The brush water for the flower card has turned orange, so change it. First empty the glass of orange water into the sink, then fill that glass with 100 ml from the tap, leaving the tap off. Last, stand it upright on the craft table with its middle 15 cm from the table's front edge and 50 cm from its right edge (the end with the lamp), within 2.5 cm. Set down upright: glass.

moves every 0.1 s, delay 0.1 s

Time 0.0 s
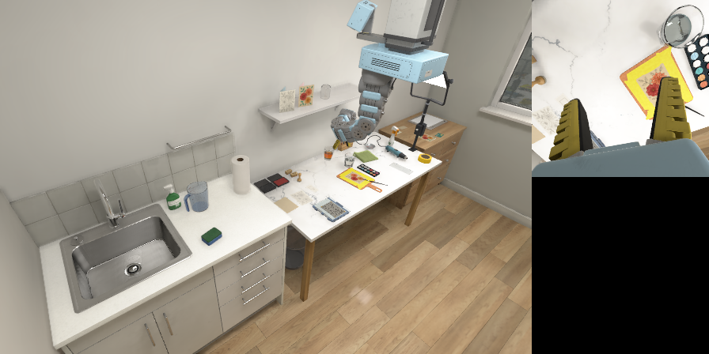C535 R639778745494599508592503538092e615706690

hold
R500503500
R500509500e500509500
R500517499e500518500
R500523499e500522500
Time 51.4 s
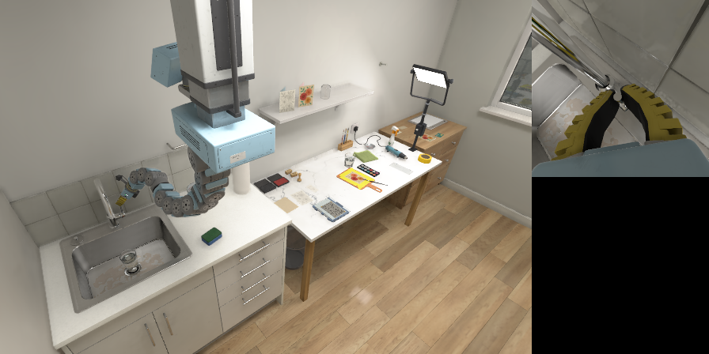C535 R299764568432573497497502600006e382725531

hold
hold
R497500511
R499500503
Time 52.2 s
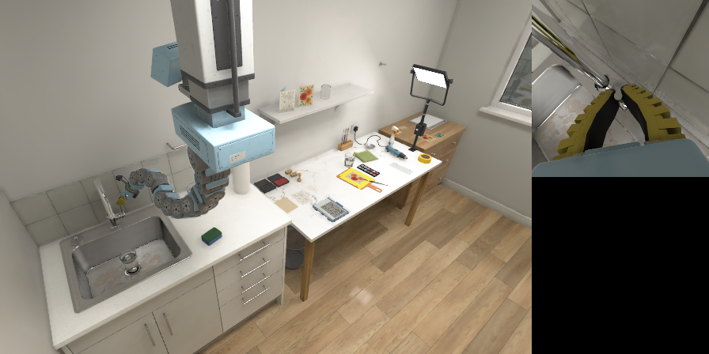C535 R299764568432573499499500600005e382726528

R500500501500500500500 B500500500
hold
hold
R500500501
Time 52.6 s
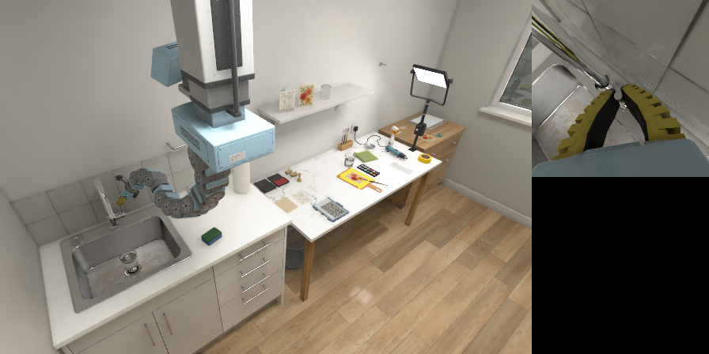C535 R299763568432573498498501600005e382726528

R500500500500500500500
hold
hold
hold
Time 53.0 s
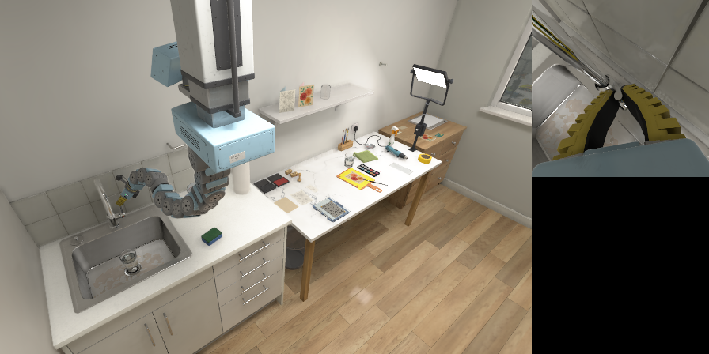C535 R299763568432573498498501600005e382726528

R500500500500500500526
hold
R500500500
hold
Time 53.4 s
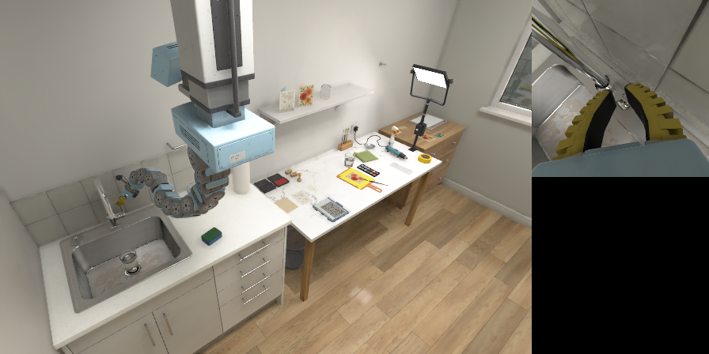C535 R299763568432573498498501600032e382725528

R501499500
R506494501501500501500
R511489501
R513487501
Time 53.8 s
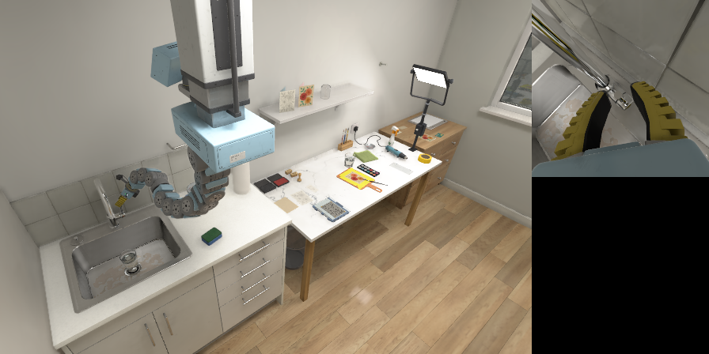C535 R301762568432573499498500600033e383726527

R510486502500501500500
R505493501
R501498500
hold
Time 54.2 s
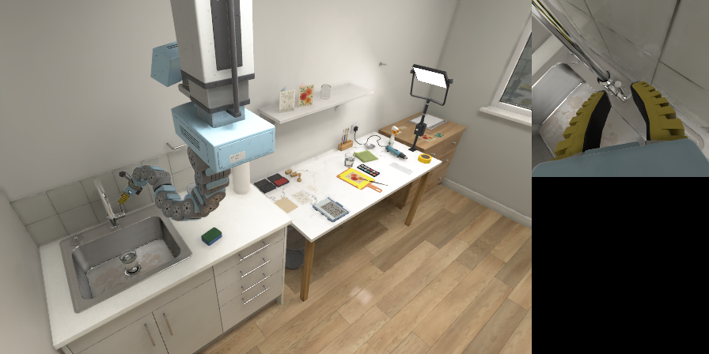C535 R305758568432573499499500600033e384725526

hold
hold
hold
R500499501
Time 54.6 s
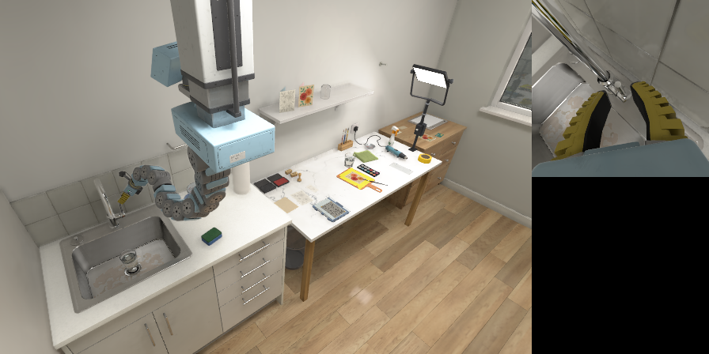C535 R305758568432573499499500600033e384725526

hold
hold
hold
R505504494500500500540
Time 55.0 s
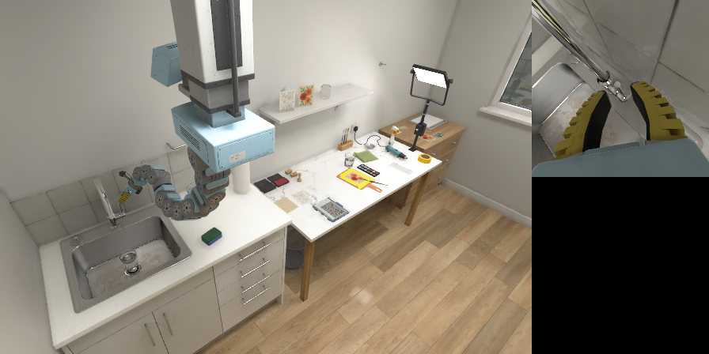C535 R305757569432573499499500600033e384725526

R511510486500500500540
R519517475500500500540
R523522469500500500540
R525526466500500500522
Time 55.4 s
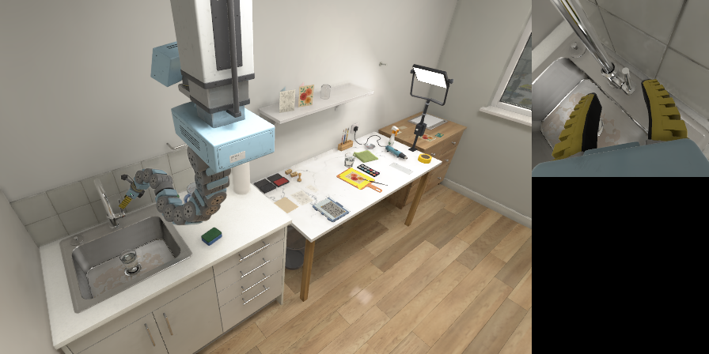C535 R311762561431573499499500600079e390731515

R525529465
R523532464500502500500e526521462
R521534466500503500500
R518537467500503501500
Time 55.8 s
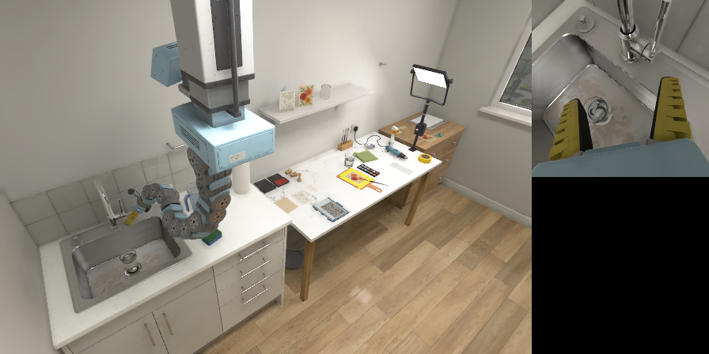C535 R321775546431573501501500600092e401739498

R515538469500503502500
R514540468500504501500
R512540470500505501500
R511541470500505502500e522515470
